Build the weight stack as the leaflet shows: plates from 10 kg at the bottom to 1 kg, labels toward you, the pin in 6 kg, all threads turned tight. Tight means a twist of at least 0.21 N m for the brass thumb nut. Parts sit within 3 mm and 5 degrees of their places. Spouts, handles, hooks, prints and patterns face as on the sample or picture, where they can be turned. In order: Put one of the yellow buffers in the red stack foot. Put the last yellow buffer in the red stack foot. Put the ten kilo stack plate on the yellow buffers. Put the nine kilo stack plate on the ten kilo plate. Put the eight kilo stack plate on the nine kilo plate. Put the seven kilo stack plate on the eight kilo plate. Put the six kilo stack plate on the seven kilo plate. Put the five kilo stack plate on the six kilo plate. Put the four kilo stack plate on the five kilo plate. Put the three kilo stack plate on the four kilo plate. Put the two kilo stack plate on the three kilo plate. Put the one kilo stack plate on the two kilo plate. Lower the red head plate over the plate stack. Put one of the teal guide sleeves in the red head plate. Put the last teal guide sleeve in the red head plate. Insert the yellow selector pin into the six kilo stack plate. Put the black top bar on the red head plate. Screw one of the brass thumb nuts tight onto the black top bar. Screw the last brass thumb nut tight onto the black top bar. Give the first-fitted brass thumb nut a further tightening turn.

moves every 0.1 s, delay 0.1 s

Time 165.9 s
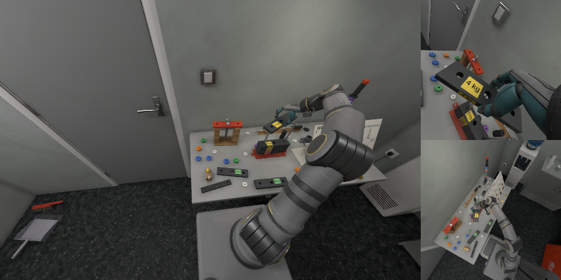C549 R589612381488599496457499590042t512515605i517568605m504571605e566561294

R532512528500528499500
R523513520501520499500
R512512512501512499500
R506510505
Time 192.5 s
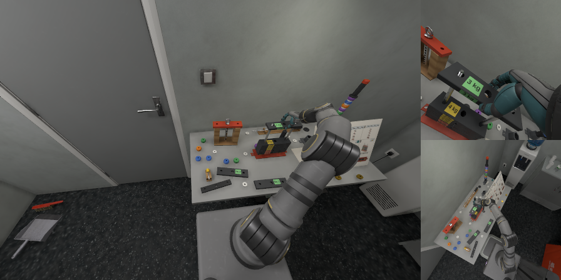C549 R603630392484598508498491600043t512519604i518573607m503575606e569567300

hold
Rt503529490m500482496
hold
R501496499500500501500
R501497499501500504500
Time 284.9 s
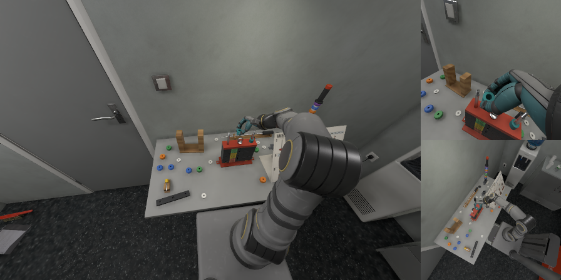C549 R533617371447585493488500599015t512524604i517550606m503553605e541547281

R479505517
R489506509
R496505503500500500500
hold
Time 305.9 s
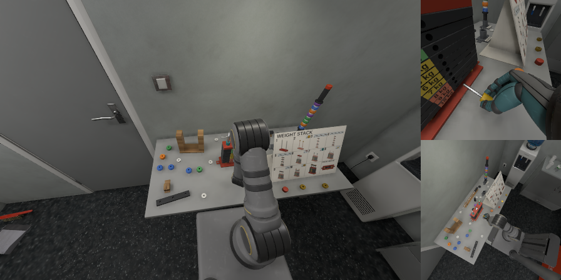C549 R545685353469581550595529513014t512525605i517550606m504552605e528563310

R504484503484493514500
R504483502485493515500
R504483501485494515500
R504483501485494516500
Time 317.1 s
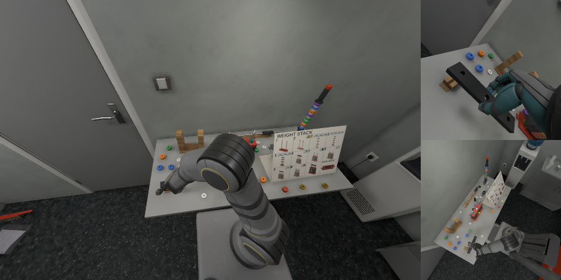C549 R462663334500600499480501598025t513519605i518557605m503557605e512552285

R536454532499505500500
R539456531500504499500
R542458530500504499500
R545461529
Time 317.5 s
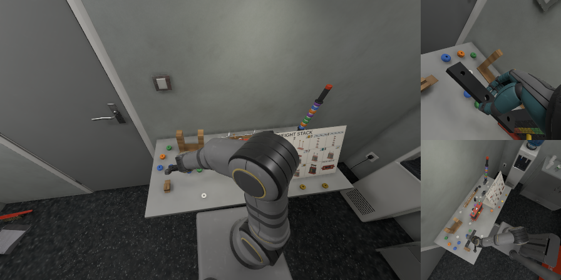C549 R475647346500600499486501599025t513519605i518557605m503557605e524547278

R548463527500502500500
R550465526
R551466525501501500500
R552466525
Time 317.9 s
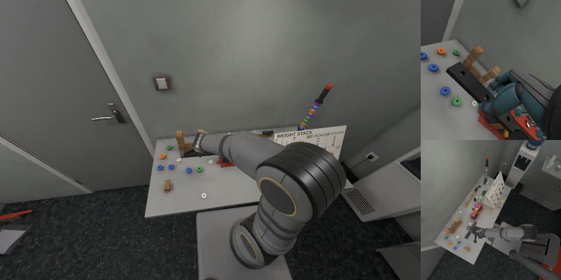C549 R492633355499600499489501599025t513519605i518557605m503557605e532545271

R552466525500501499500
R552467525500501499500
R552468526500501499500
R553471526501501500500
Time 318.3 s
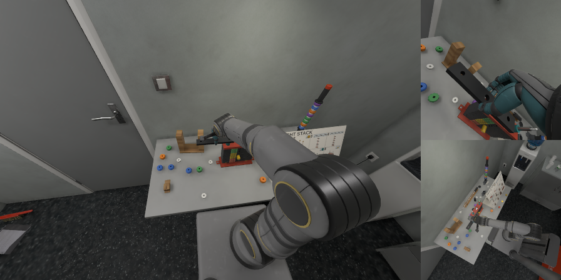C549 R509623363500600499490501600025t513519605i518557605m503557605e535545268

R555476527
R556487529500499500500
R555499530500498499500
R544510525
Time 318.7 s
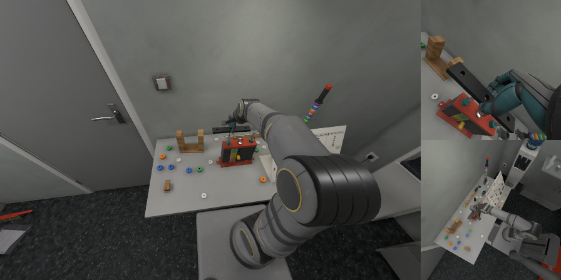C549 R528614372499600500491500600025t513519605i518557605m503557605e536545271

R532516518501498499500
R518516510
R510514505
R504509502
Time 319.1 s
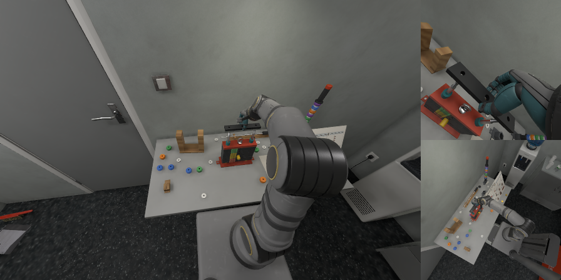C549 R542619379500600500489500599025t513519605i518557605m503557605e534547281

R501505501
hold
hold
hold
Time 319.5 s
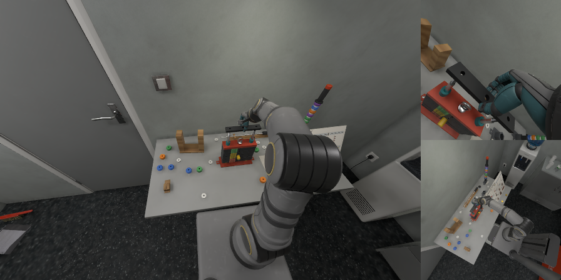C549 R542621380500600500489500599025t513519605i518557605m503557605e534547282

hold
hold
R499500500
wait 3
R501503500500499501500
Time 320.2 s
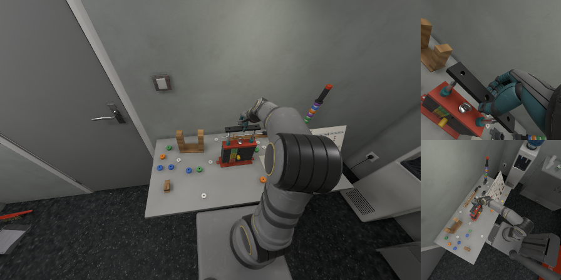C549 R542621379500600500489500599025t513519605i518557605m503557605e534547281

R502507499500498501500
R502508499
R501507500
R500505500
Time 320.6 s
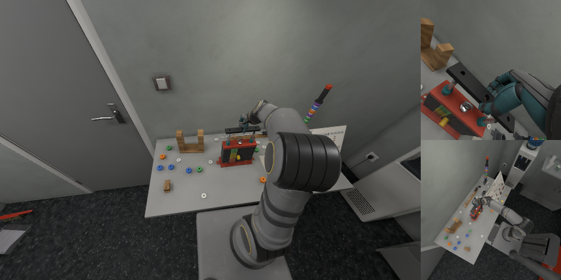C549 R542623379499600500487500599025t513519605i518557605m503557605e535547282

R500504500
hold
hold
hold
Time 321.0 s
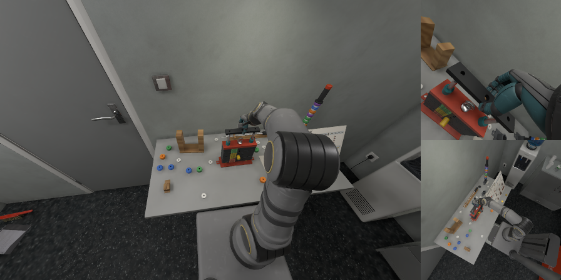C549 R542625379499600500487500599025t513519605i518557605m503557605e535547283

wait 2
R501505501
R501510500
R501513500499500500500
R500512500
R500508501
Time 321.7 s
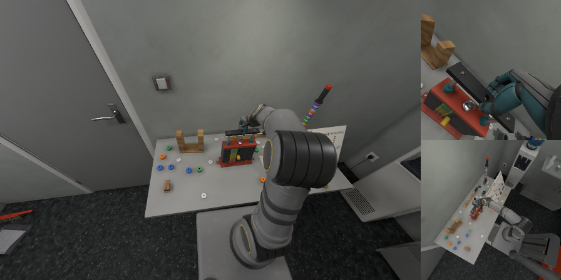C549 R542628379499600500487500599025t513519605i518557605m503557605e534548284

hold
hold
hold
Rt500511498i499493498m501496499
R500499501t500504499i500498499m500499499
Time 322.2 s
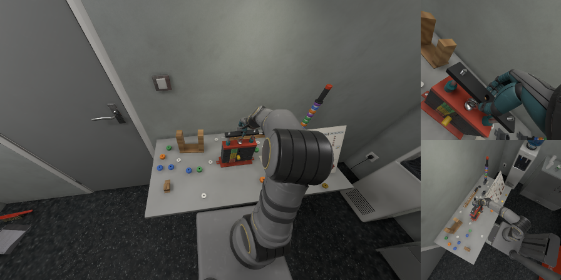C549 R542630379499600499487500599026t513519605i518557605m504557605e534548285

R500498501t500499500i500501500m500501500
R501496501t500499500i500501500m500501500
R502487500t500498500i500502500m500502500
R506477500t500498500i500503500m500503500
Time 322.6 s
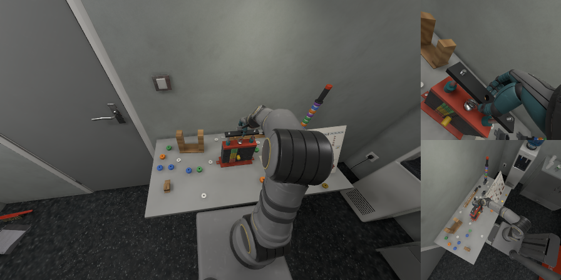C549 R542628379500600500487500599029t513517605i518558605m504558605e534548284

R523471500t500495500i500506500m500507500
R542471499500501501500t500492500i500510500m500510500
R557475498t500494500
R562480495500501502500
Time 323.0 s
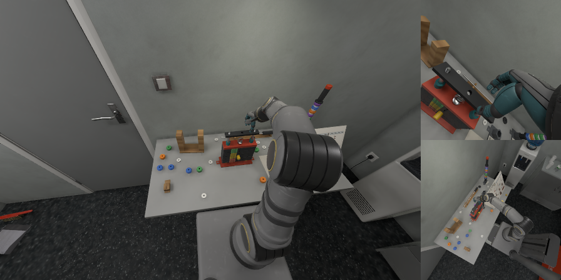C549 R552619379499600500487500599043t512511605i518566605m504567606e536547283

R564488490
R563496485
R561507478
R556516473499501499500
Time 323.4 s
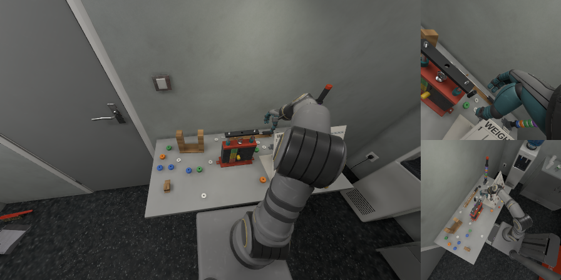C549 R574615374497600500488500599048t512509605i518569605m504569605e540548285

R552524468e511504508
R547530466
R544535465500500499500
R542537466
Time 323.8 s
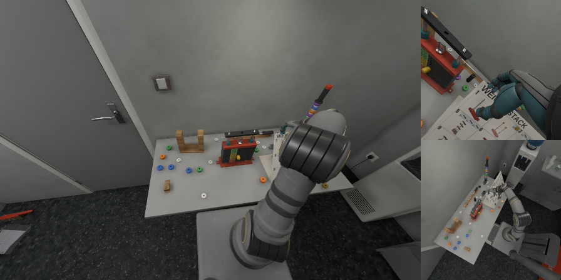C549 R595626361498600499489501599048t512509605i518569605m504569605e546550289

R540540467500500499500
R539543469
R537547471500500499500
R535549473
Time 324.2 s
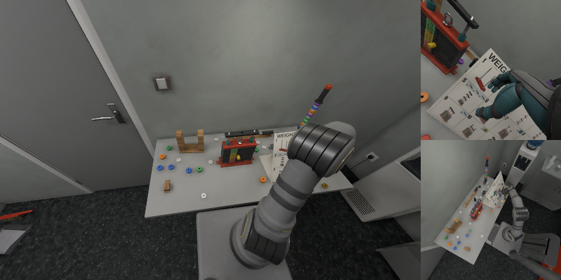C549 R609641349499600499489500599048t512509605i518569605m504569605e555555294

R532552475
R531553477500500499500
R530554479
R529555480e535537512
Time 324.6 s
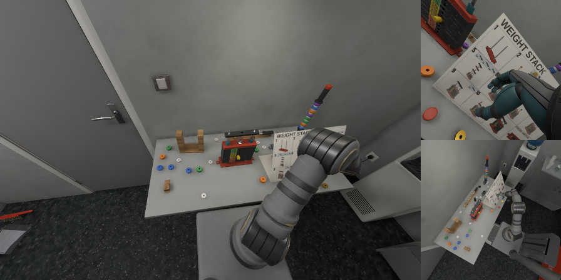C549 R621660340499600500488500599048t512509605i518569605m504569605e567565299

R529556480
R527555480
R521551485
R514544490
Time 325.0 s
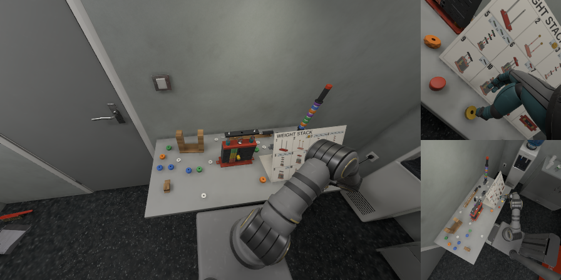C549 R630680333499600499488500599048t512509605i518569605m504569605e580580301

R507528495
R502513498
hold
hold
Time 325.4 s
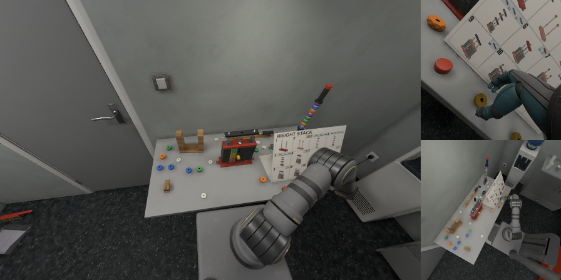C549 R632688332500600500488500599048t512509605i518569605m504569605e583585301

hold
R500506501t500504500i500497500m500497500
R500512501t500506500i500495500m500495500
R500514500i500495500m500495500
R500510500t500505500i500495500m500495500
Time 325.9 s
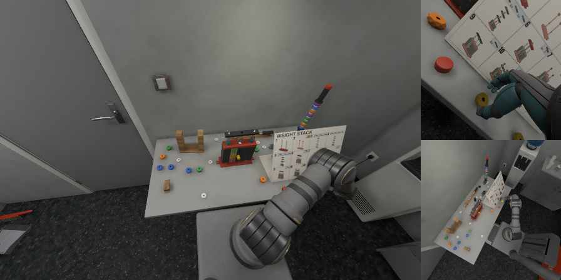C549 R632690332500600500488500599042t513512605i518567605m504567606e584587301

R499506500t500505500i500495500m500495500
Ri500495500m500495500
Rt500505500i500495500m500494500
Rt500505500i500495500m500494500
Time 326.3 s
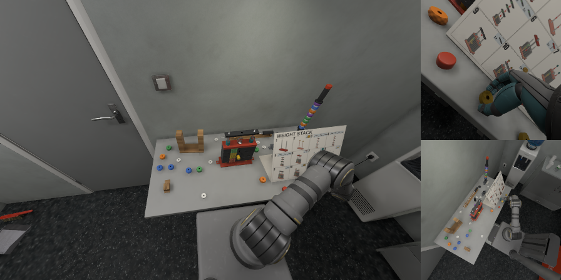C549 R632693332500600499488500599030t513518605i518560605m504560606e585589301

Rt500505500i500495500m500494500
Rt500501500i500501500m500494500
Rt500505498i500498499m500499499
Rt501510497i500495498m500499498
